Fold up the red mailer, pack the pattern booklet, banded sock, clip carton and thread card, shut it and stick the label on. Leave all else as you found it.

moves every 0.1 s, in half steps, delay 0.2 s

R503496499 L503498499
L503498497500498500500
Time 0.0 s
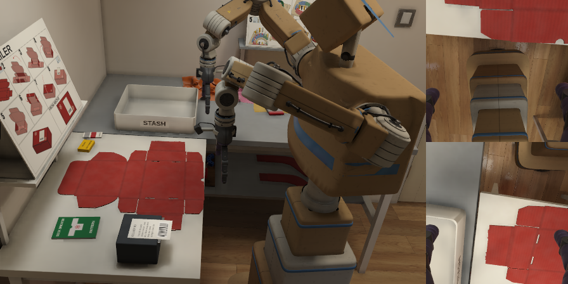C531 R504673613500600500511500401126t500426646i500574647e547581640 L519680516500600500489500599126t500575646i500426647e539593469

L502496494500494500500
L499494489501486503500
L495492484501476503500e499496489
L493492477501464503500e499494483
L493490470501454503500e501490479
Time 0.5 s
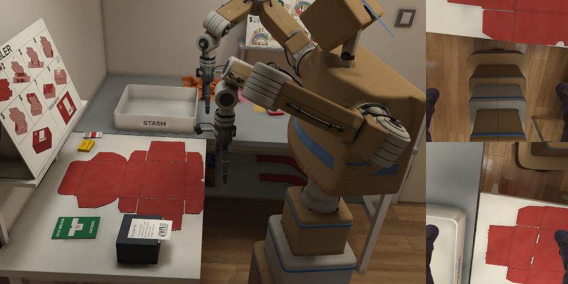C531 R504673613500600500511500401126t500426646i500574647e547581640 L518679515499600500481500598126t500575646i500426647e539593467

L492490466503446503500e499492470
L492488461503436503500e501488465
L491486457503430503500e504486463
L492486453505424504500e505486460
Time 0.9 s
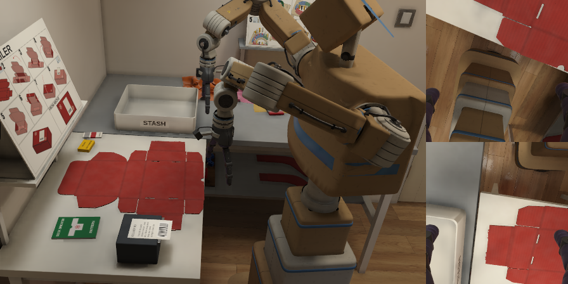C531 R504673613500600500511500401126t500426646i500574647e547581640 L516678509497600501449498586126t500575646i500426647e539590460

L495486452508416503500e505488453
L496484448508410503500e508486450
L498484449510408501500e510488451
L500484448511404499500e513488447
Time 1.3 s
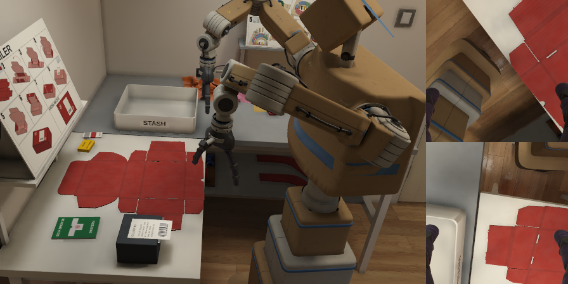C531 R504673613500600500511500401126t500426646i500574647e547581640 L514676501494600503414494550126t500575646i500426647e540588452

L503484446513402500500e516488446
L506486449513404498500e518490447
L509488453516406497500e519494449
L512488456516408497500e520494452
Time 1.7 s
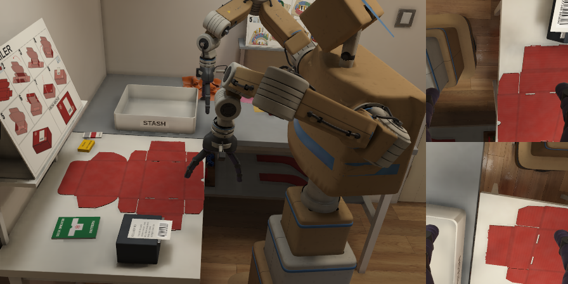C531 R504673613500600500511499401126t500426646i500574647e547581640 L513672489490599506403492475126t500575646i500426647e544584437

L513490460516412497500e521496454
L514490463515416494500e521498456
L518490466515420492500e521498461
L518492472515428494500e520498465
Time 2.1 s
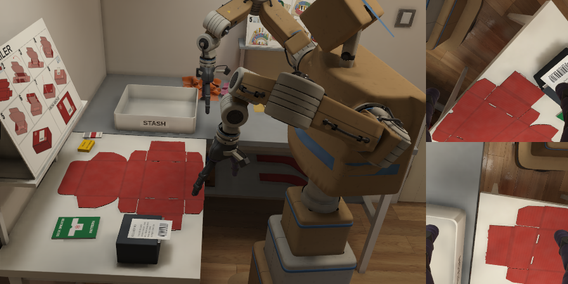C531 R504673613500600500511500401126t500426646i500574647e547581640 L515671480487599510439500421126t500575646i500426647e549583427

L516494476515436494500e519500466
L513494479512444496500e516502471
L513494481510454495500e514502477
L511496485510462495500e513502481
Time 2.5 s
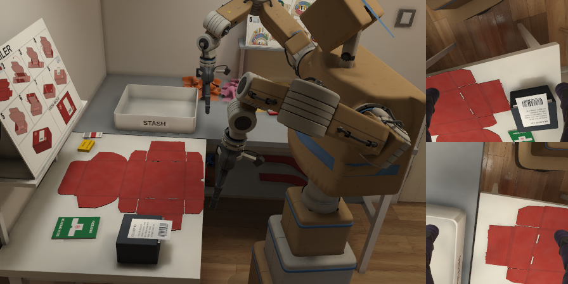C531 R504673613500600500511500401126t500426646i500574647e547581640 L518669475485598513484511402126t500575646i500426647e553583420

L509498490508474496500
L506496496504484499500
L505496497
R503498499
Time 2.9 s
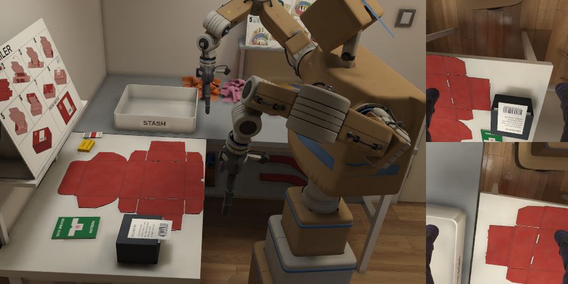C531 R504673613500600500511500401126t500426646i500574647e547581640 L519669472484598516510517402126t500575646i500426647e555583416

L503498499500500500500
hold
hold
hold
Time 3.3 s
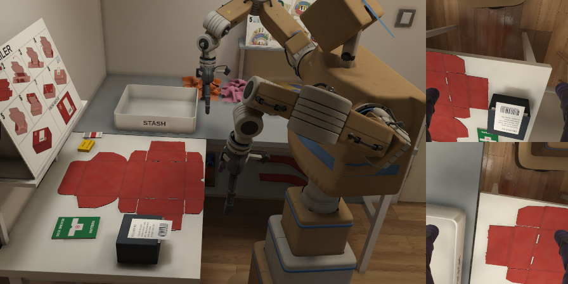C531 R504673612500600500511500401126t500426646i500574647e547581640 L519669472484598515511517402126t500575646i500426647e556583416

hold
L505496497
hold
L504496499
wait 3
R504496501500502500500
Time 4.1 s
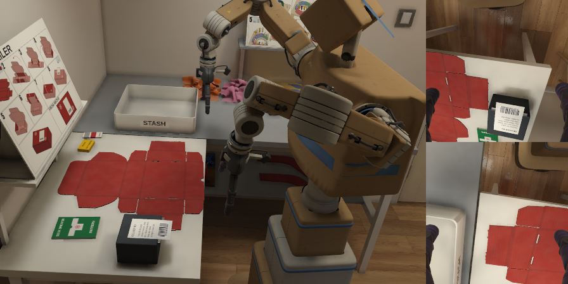C531 R504673613500600500511500401126t500426646i500574647e547581640 L520668472484597515511517402126t500575646i500426647e556583416

R504494508499504502500
R504490518499508504500
R506488527499512504500e518496514
R508486532496518505500e524494516
R509486537494522504500e532498523
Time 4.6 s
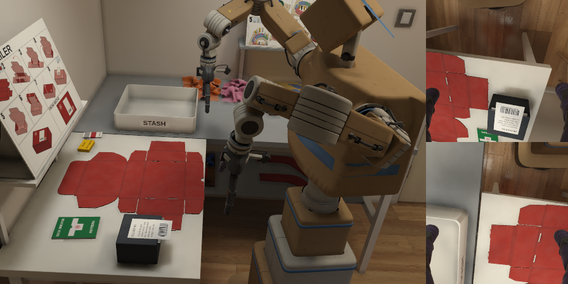C531 R504672615499600499507499400126t500426646i500574647e550581643 L520668472484597516511517402126t500575646i500426647e556583416

R513488542494524506500e539506530
R517490544492526506500e544510533
R520492540487528506500e547514537
R522498535484530505500e550522540
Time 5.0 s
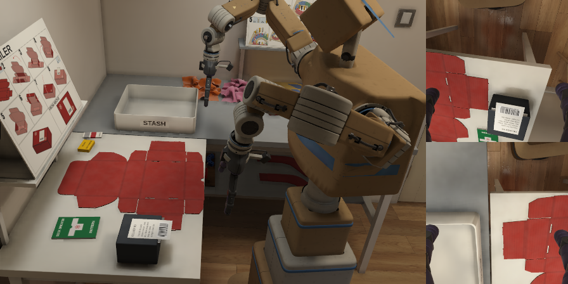C531 R506670622495600495493495400126t500426646i500574647e556581647 L520669472484598516511517402126t500575646i500426647e556583416

R525506527482532504500e550532540
R527514515478530503500e549542537
R527520501474528502500e547552537
R523524482470526501500e539562534
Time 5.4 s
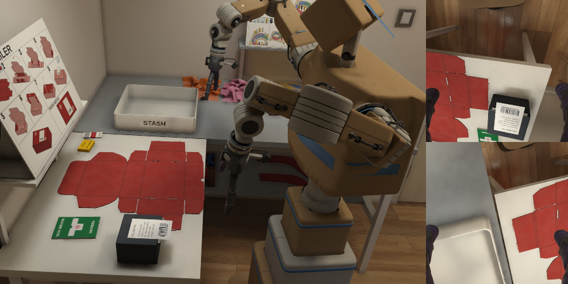C531 R510671630488598484470481406126t500426646i500574647e571589658 L520669472484598516511517402126t500575646i500426647e556583416

R516528465468522500500e527568528
R510530451466518499500e518576523
R502528435466512499500e505582516
R496522417466506499500e491584510
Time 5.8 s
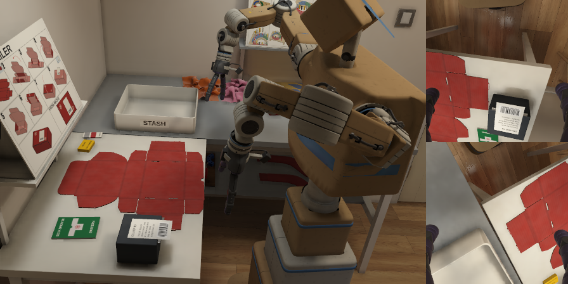C531 R514677625483592465455461420126t500426646i500574647e578603665 L520668472484597516511517402126t500575646i500426647e556583416

R493516401466500499500e475584500
R491508387469494498500e462580494
R490498377471488499500e444572484
R489486368477480501500e431558473
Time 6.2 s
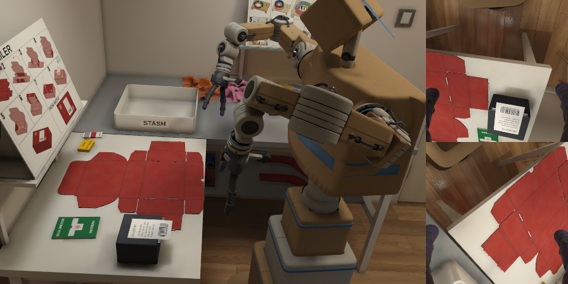C531 R512682607483581444452444433126t500426646i500574647e574620665 L520668472484597515511517402126t500575646i500426647e556583416

R496480364481476500500e417544464
R502474372489474501500e415526457
R508472379495472503500e413506452
R515470391500470506500e414486448
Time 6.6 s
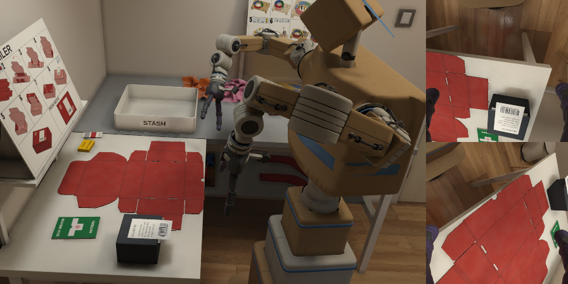C531 R510680583491573432459435436126t500426646i500574647e563628661 L520669472484598515511517402126t500575646i500426647e556583416

R521472406506470508500e419470446
R522474421512472508500e423458441
R521480437518474510500e433446440
R518484453521476513500e445436442
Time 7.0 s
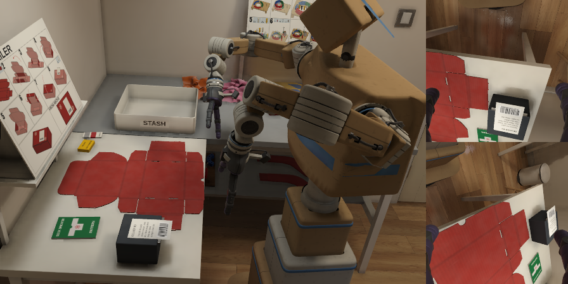C531 R513674558505574432478435427126t500426646i500574647e541623647 L520668472484598515511517402126t500575646i500426647e556582416

R513488468525480514500e454430443
R508490484527484515500e466426444
R502490494529486516500e474422445
R497492503528490518500e484424446
